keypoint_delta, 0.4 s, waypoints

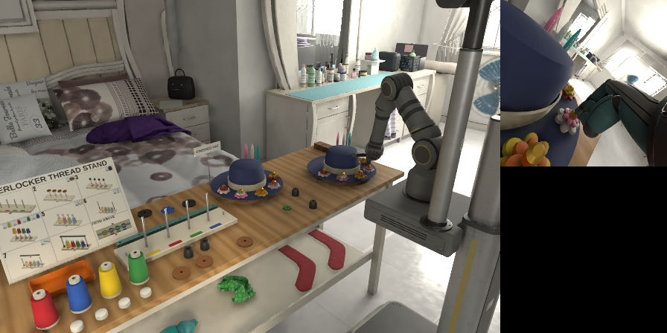R 543 711 1628, 6 92 38, 37 -37 85, 0, tips 18 37 67, 15 39 104, 5 37 62. Base. Camera 784, -1 40 92, 100 2 0

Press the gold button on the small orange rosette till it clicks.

R443479451516501495523501491t500501501i500501500m500500500 B500500500
